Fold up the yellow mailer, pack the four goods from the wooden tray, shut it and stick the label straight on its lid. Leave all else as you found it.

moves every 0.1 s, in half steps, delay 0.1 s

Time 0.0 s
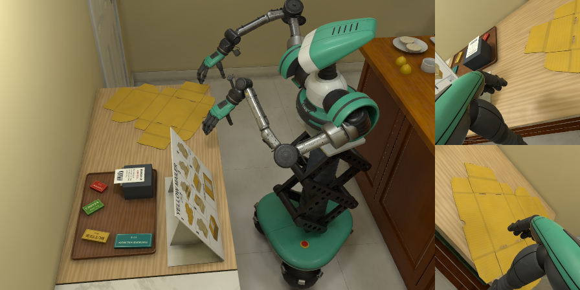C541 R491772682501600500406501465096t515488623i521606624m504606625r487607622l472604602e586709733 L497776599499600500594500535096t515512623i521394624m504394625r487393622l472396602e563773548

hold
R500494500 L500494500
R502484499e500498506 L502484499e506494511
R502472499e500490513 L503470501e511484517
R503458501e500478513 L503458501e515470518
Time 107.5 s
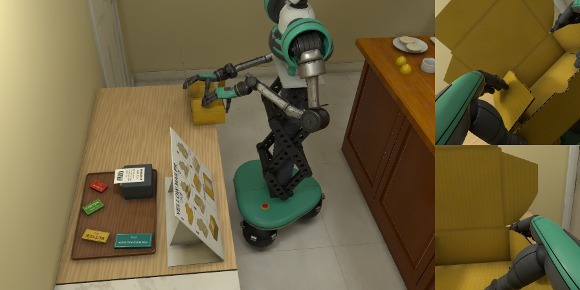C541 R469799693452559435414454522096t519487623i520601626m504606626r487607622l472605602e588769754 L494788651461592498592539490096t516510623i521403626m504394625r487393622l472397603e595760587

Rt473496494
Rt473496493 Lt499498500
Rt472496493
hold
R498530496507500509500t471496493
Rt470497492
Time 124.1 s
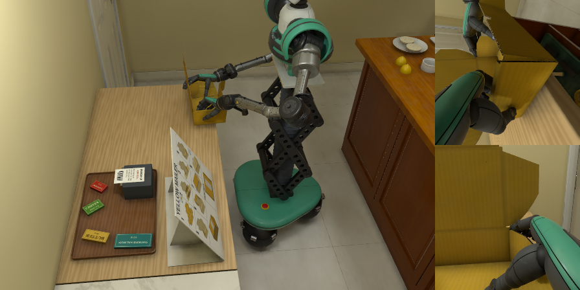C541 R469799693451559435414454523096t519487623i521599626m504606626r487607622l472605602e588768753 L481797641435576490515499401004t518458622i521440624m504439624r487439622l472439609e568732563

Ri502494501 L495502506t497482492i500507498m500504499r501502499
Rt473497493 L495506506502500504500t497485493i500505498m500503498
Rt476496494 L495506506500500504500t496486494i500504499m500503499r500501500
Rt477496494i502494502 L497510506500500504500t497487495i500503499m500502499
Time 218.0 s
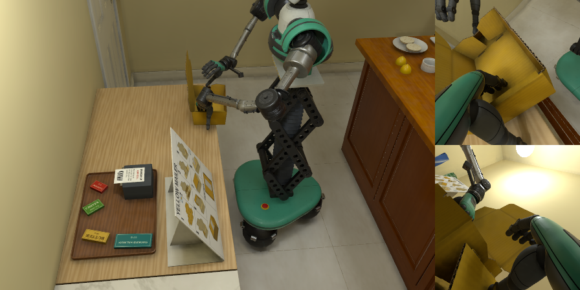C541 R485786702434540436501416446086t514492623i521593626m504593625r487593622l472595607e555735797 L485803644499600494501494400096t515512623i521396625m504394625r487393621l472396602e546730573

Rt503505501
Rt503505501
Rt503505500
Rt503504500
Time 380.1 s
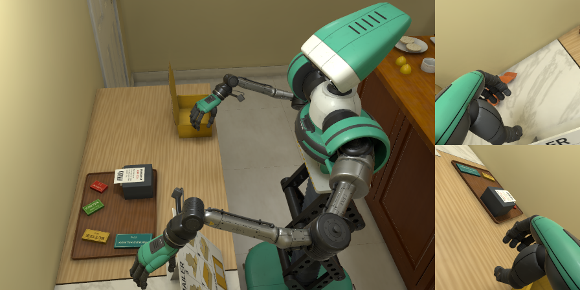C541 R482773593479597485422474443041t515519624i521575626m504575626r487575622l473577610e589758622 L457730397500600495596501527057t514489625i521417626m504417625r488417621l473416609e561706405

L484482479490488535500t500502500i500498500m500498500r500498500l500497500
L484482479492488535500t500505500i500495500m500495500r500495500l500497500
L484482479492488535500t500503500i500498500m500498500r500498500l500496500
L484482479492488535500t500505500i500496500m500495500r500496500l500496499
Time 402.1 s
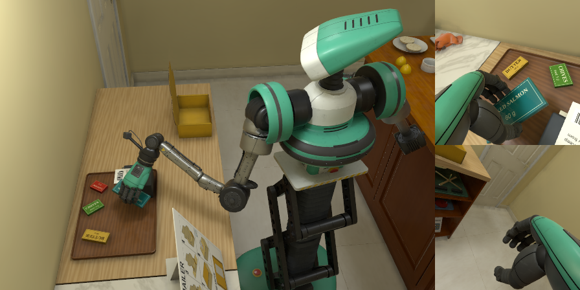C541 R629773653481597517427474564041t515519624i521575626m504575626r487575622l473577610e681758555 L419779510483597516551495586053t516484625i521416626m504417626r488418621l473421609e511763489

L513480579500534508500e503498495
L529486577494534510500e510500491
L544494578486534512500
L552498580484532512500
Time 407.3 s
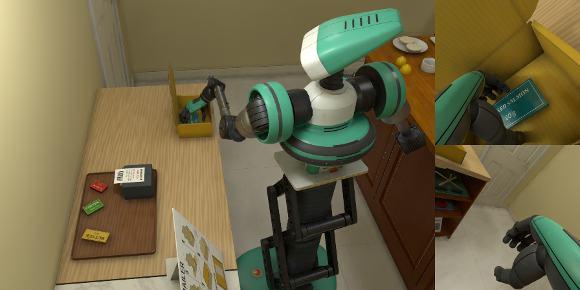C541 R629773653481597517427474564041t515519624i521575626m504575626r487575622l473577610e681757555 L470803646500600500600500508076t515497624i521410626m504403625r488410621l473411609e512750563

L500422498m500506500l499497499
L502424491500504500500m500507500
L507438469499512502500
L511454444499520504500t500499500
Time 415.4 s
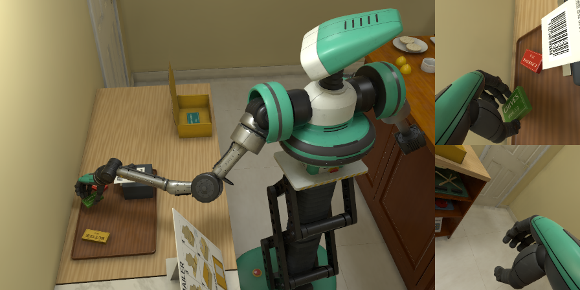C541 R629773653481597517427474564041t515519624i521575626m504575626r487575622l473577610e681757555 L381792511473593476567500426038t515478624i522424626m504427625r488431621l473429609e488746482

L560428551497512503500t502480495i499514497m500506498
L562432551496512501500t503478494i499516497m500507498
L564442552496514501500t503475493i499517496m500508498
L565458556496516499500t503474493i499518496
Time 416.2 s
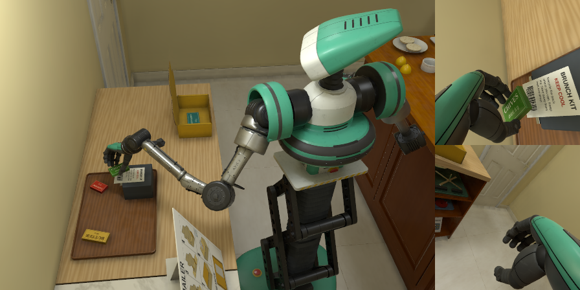C541 R629773653481597517427475564041t515519624i521575626m504575626r487575622l473577610e681757555 L406773533466591478550498413038t516478624i521424626m504427626r488431621l473429609e498749475

L581508565497520497500
L581508565495520497500
L581508565496520499500
L581508565498520499500t502477494i499516497
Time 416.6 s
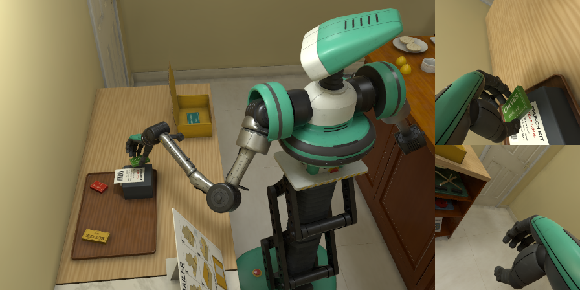C541 R629773653481597517427474564041t515519624i521575626m504575626r487575622l473577610e681757555 L424775547464591480537494407038t516478624i521424626m504427626r488431621l473429609e502750474

L581508565497520497500t501481495i499514497m500506498e496500501
L580508565497518497500
L574506569498514499500t501482496
L570500576500510500500
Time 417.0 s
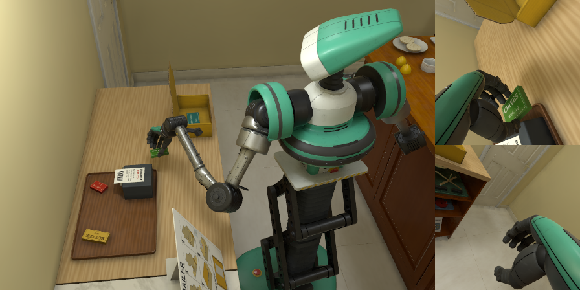C541 R629773653481597517427474564041t515519624i521575626m504575626r487575622l473577610e681758555 L441776561463591483524492403038t516478624i521424626m504427625r488431621l473429609e502751475

L564498579502506501500
L563496582505502503500
L563496582505500503500
L563494582503502503500
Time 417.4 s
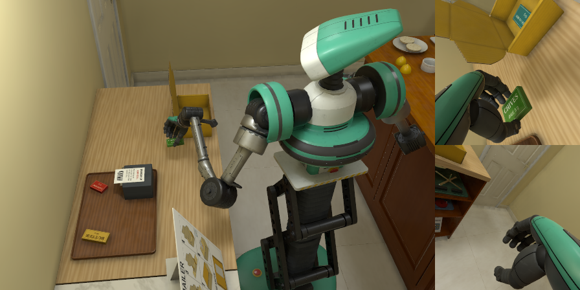C541 R629773653481597517427475564041t515519624i521575626m504575626r487575622l473577610e681758555 L455776578461591486519493402038t516479624i521424626m504427625r488431621l473429609e497753483

L561494582503502503500
L561496584505502503500
L561496584
L559496582504502501500e510524584
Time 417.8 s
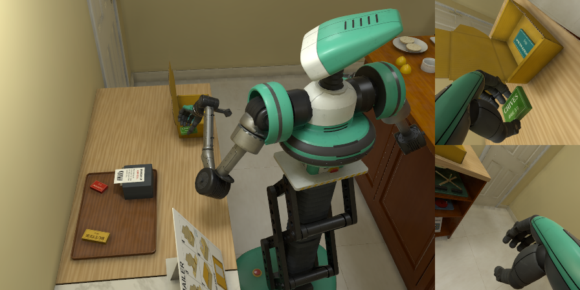C541 R629773653481597517427475564041t515519624i521575626m504575626r487575622l473577610e681758555 L468775596458590488518495402038t516479624i521424626m504427625r488431621l473429609e492757498

L549500583505502503500t501479494i500515497m501506498
L533504585505504503500t501480495i500514497
L507512589506506501500t501477494i500515497m501507498
L485518592508508498500t502475493i499517496m500508498
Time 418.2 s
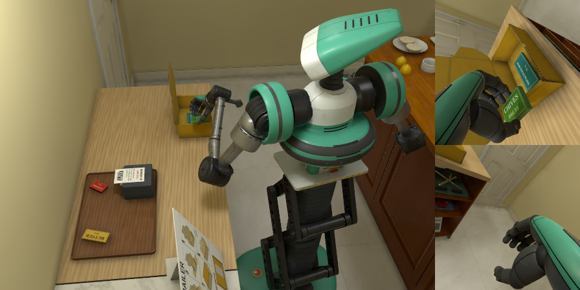C541 R629773653481597517427475564041t515519624i521575626m504575626r487575622l473577610e681758555 L478775614456589491517498401038t516478624i521424626m504427625r488431621l473429609e494761516

L471522593508508498500t502474492i499518496
L467524594508508498500
L467524594508508498500
L469526592508508498500
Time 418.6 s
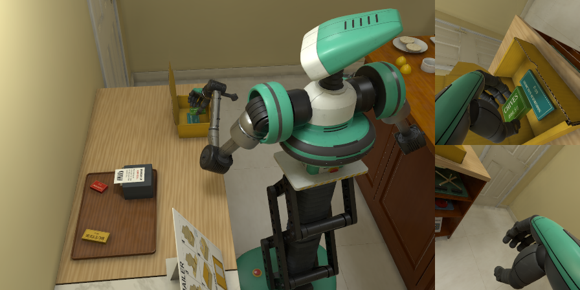C541 R629773653481597517427475564041t515519624i521575626m504575626r487575622l473577610e681758555 L474779634456590497512502401038t515478624i521424626m504427625r488431621l473429609e495759531

L470530581508506498500
L475536568508506498500
L483550541
L492560516
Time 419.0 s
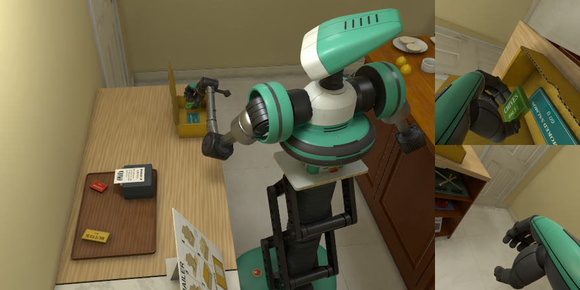C541 R629773653481597517427475564041t515519624i521575626m504575626r487575622l473577610e681758555 L468786652457590502507505400038t515478624i521424626m504427626r488431621l473429609e496756544

L498560500
L497552497
L497540497t502478494i499516496
L500526498t501483496i499514497m500506498
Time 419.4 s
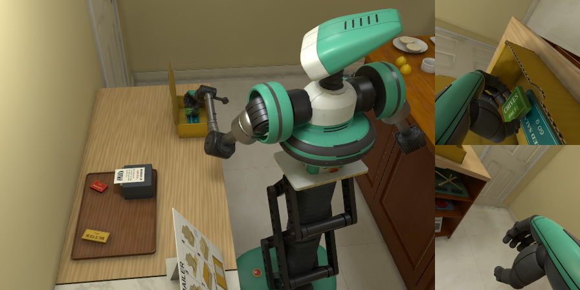C541 R629773653481597517427474564041t515519624i521575626m504575626r487575622l473577610e681758555 L467797655457590503506507400038t515478624i521424626m504427626r488431621l473429609e499756545

L500512500
L500504500
Lt502481495
Lt502478495i500516497m501507498
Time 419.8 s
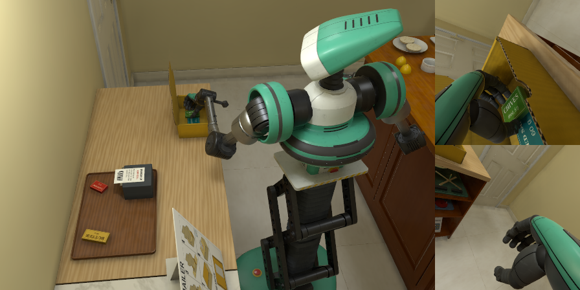C541 R629773653481597517427474564041t515519624i521575626m504575626r487575622l473577610e681758555 L467801655457590504506507400038t515478624i521424625m504427625r488431621l473429609e499757545

Lt502482496i500514497m501506498
L500504500t502481496m501507498
L500506500t502484497i499511498m500505499
Lt501495499i500504500m500502500
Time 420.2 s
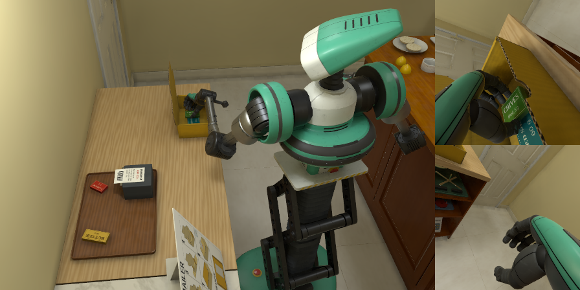C541 R629773653481597517427474564041t515519624i521575626m504575626r487575622l473577610e681758555 L467801655457590504506507400038t515478624i521424625m504427625r488431621l473429609e499757545

L498506499t500501500i500499500m500499500l500499500
Li500499500m500498500r500498500l500498500
Lt500502500i500498500m500497500r500497500l500497500
Lt500502500i500498500m500497501r500496500l500497500
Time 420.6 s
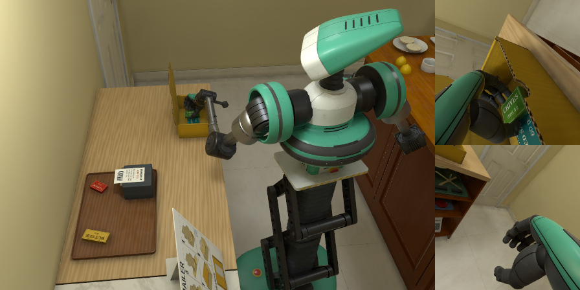C541 R629773653481597517427474564041t515519624i521575626m504575626r487575622l473577610e681758555 L467801655457590504506507400042t515480624i521422626m504426625r488431621l473428609e499757545

Lt501507500i500494500m500494501r500493500l500493500
Lt501512500i500493500m500491500r500488500l500487500
Lt501513501i500496500l500489500
Lt502512501i500500499m500497500r500493500
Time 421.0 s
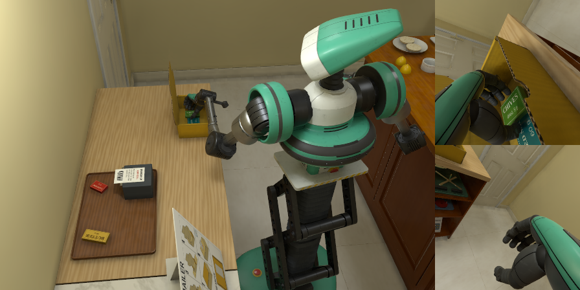C541 R629773653481597517427474564041t515519624i521575626m504575626r487575622l473577610e681758555 L467801655457590504506507400054t514486624i521416626m504418625r488420621l473417609e499757545

Lt502509500i500501500
Lt503506500
L500498498
L500468500t504502500
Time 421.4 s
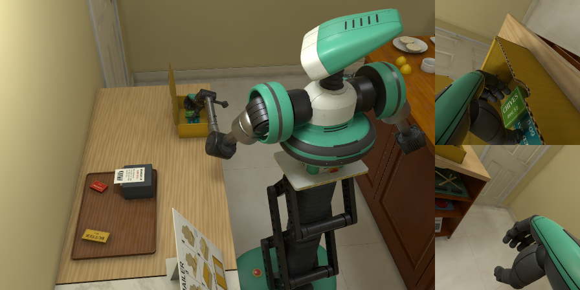C541 R629773653481597517427474564041t515519624i521575626m504575626r487575622l473577610e681758555 L467801655457590503506507400062t513493624i521416626m504416626r488416621l473414609e499757545

L500434498
L502420491502496501500t500496500
L505430478502492501500t499495500
L508450455503482503500
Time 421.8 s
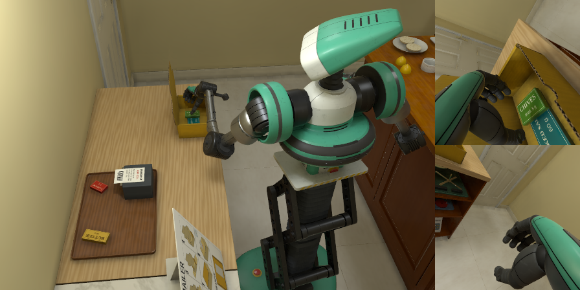C541 R629773653481597517427474564041t515519624i521575626m504575626r487575622l473577610e681758555 L468788653457590504508508401062t516493624i521416626m504416626r488416621l473414609e498756544

L511466436504470507500t499498500
L514476423506464509500
L515480418506464509500
L515480416506464509500
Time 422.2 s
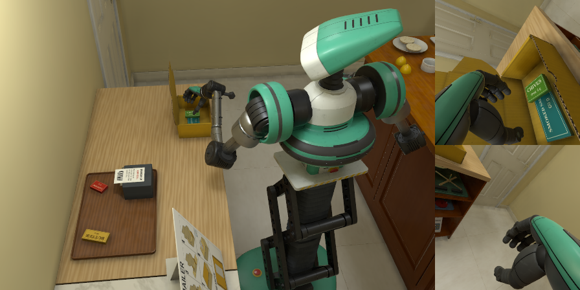C541 R629773653481597517427474564041t515519624i521575626m504575626r487575622l473577610e681758555 L470781639453588498528513405059t515491624i521416626m504416626r488416621l473414609e499761536

L515480418506462509500r500499500
L515482418504462509500
L513482419504462509500
L506484416507464511500
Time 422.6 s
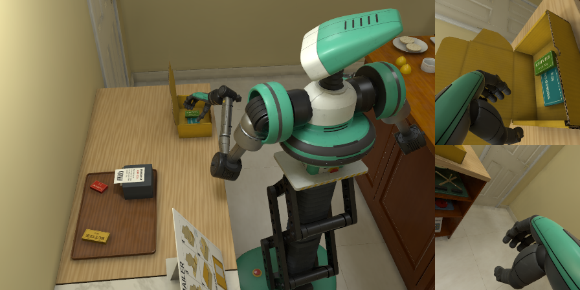C541 R629773653481597517427474564041t515519624i521575626m504575626r487575622l473577610e681758555 L473777621449585489551520416059t515491624i521416626m504416626r488415621l473414609e504765525

L497490412509464510500i500499500m500499500l500499500
L482498408511464510500e508504440
L467504405513466509500e502498432
L456508404515466511500
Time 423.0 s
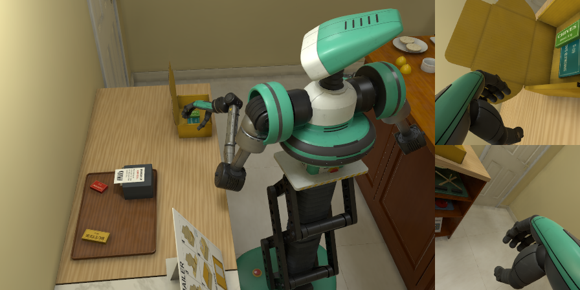C541 R629773653481597517427474564041t515519624i521575626m504575626r487575622l473577610e681758555 L471775602447583483569530434060t515491624i521416626m504416626r488415621l473413609e508767514

L454510404515466511500t500501500
L454510404515466513500
L454508404515468513500
L454508404515468513500
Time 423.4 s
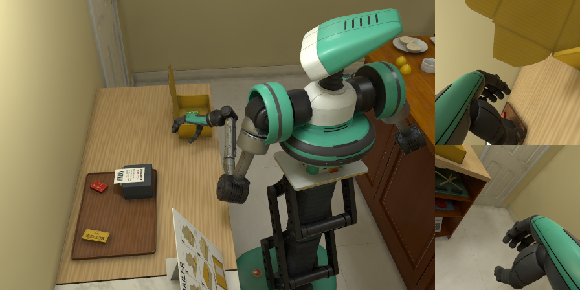C541 R629773653481597517427474564041t515519624i521575626m504575626r487575622l473577610e681758555 L461777581445581480579543457061t515491624i521416626m504416626r488415621l473413609e510766498

L454508402515466511500m500499500r500499500l500499500e516482439
L450508403514466509500
L446504406516468506500
L443500409518468500500
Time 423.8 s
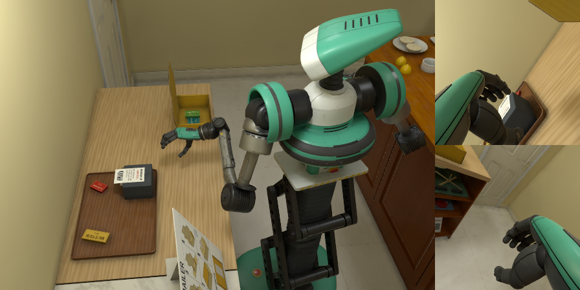C541 R629773653481597517427474564041t515519624i521575626m504575626r487575622l473577610e681758555 L451778561445580476584552482061t515491624i521416626m504415626r488415621l473412609e514762485

L438496412519468493500i500499500
L436494413519468491500e515492484
L434492413519468491500e508494490
L434492413518468489500e507500494
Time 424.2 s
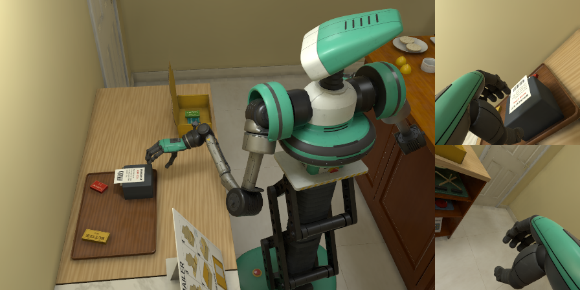C541 R629773653481597517427474564041t515519624i521575626m504575626r487575622l473577610e681758555 L438778542455586477587548509062t515491624i521415626m504415626r488414621l473412609e518760479

L433494411520468489500t500501500r500499500e503504503
L433492411520470491500e498504507
L436492413519470491500e488504511
L437494417519468491500e479506517
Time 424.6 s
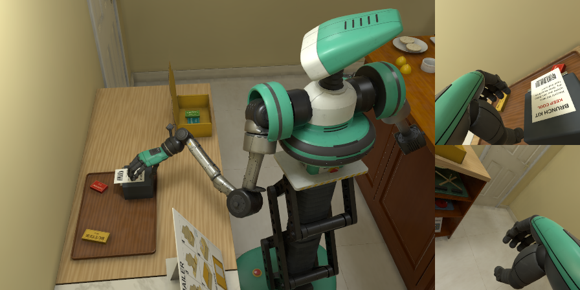C541 R629773653481597517427474564041t515519624i521575626m504575626r487575622l473577610e681758555 L425776523466592481586538535062t515492624i521415626m504415626r488414621l473412609e519760479

L440498420519466491500e470504522
L444510429514466490500
L449518440512466491500
L454524445510466491500
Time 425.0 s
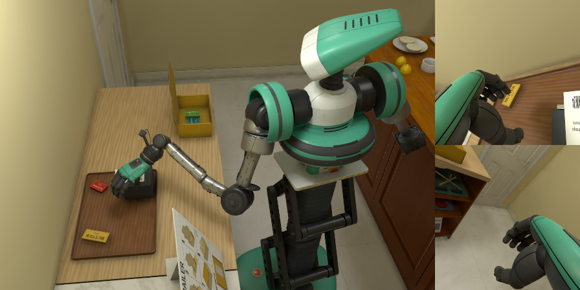C541 R629773653481597517427474564041t515519624i521575626m504575626r487575622l473577610e681758555 L413778507477596486576527559062t515492624i521415626m504415626r488414621l473412609e513761483

L454526447510464491500
L455528449510464491500
L457528449511464493500
L457528449511464493500e448480523
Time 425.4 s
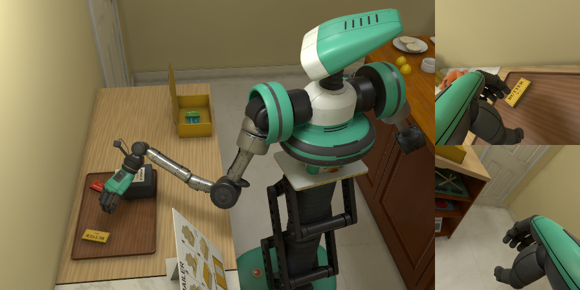C541 R629773653481597517427474564041t515519624i521575626m504575626r487575622l473577610e681758555 L404784496488599490560516578063t515492624i521415626m504415626r488414621l473412609e504761490

L455526449510464491500
L454526447508464492500
L456528447509466494500
L456528447511466493500
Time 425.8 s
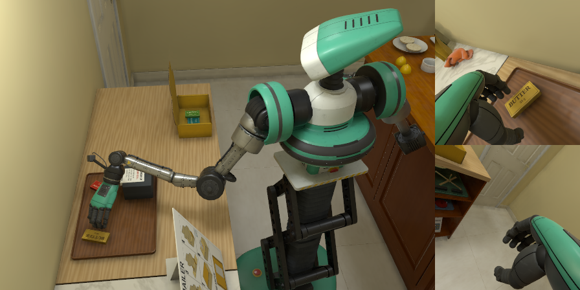C541 R629773653481597517427474564041t515519624i521575626m504575626r487575622l473577610e681757555 L395790485496600495538506592063t515492624i521415626m504415626r488414621l473412609e492755496

L459524450509466494500
L474514469505478497500
hold
hold
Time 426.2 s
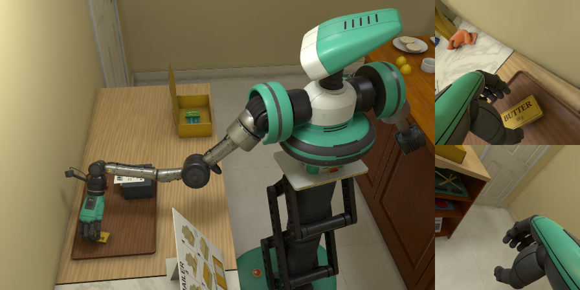C541 R628773653481597517427474564041t515519624i521575626m504575626r487575622l473577610e681757555 L388795477500600501519499598063t515492624i521415626m504415626r488414621l473412609e479745500

hold
hold
hold
L500518500
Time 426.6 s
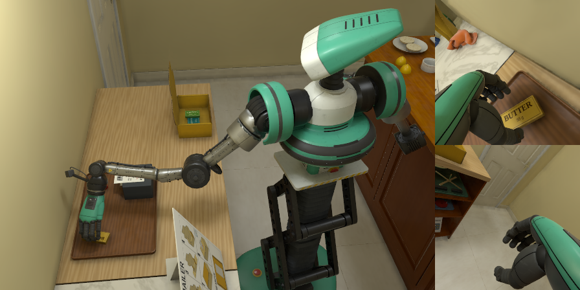C541 R629773653481597517427474564041t515519624i521575626m504575626r487575622l473577610e681757555 L388794477500600500520500598063t515492624i521415626m504415626r488414621l473412609e479745500

L500534502
L500536502
L500528502
L500522502
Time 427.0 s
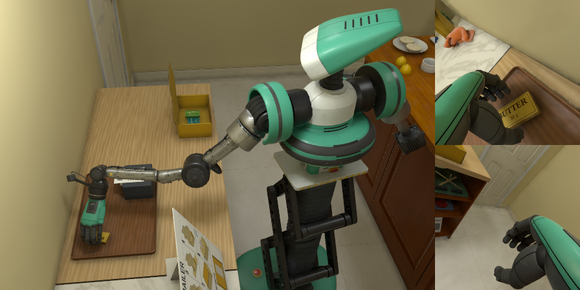C541 R629773653481597517427474564041t515519624i521575626m504575626r487575622l473577610e681757555 L388801478500600500520500598063t515492624i521415626m504415626r488414621l473412609e479746501

L500520500t500497500i500502500m500502500r500503500l500503500
L500514498t500495500m500501500
L500506500t500486499i500506499m500504499
Lt500497500i500501500m500501500
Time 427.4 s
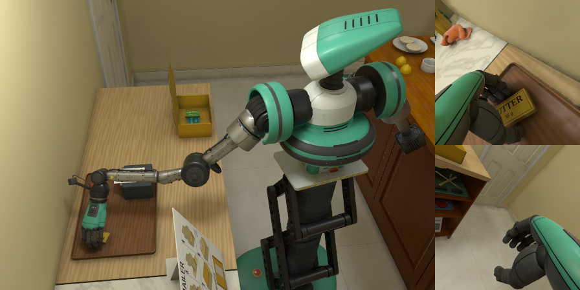C541 R629773653481597517427474564041t515519624i521575626m504575626r487575622l473577610e681757555 L388804478500600500520500598058t515489624i521416626m504416626r488416621l473415609e479746502

L500500500t500503500
Lt500500501i500503500m500502500r500503500l500503500
Lt500496500i500505500m500505500r500505500l500505500
Lt500495500i500505500r500505500
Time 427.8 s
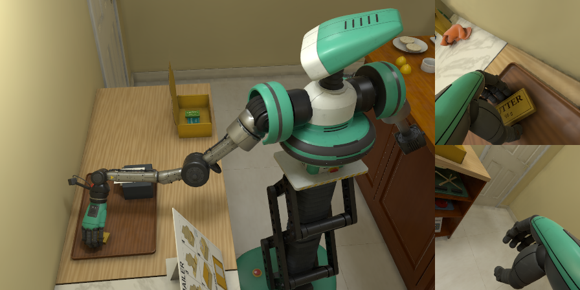C541 R629773653481597517427474564041t515519624i521575626m504575626r487575622l473577610e681757555 L388804478500600500520500598052t515486625i521420625m504418625r488418621l473417609e479746502

Lt500496500i500505500m500505500r500505500l499504500
Lt500497500i500505500m500505500r500505500l499505500
Lt500497500i500505500m500505500r500505500l500505500
Lt500496500i500505500m500505500r500505500l500505500
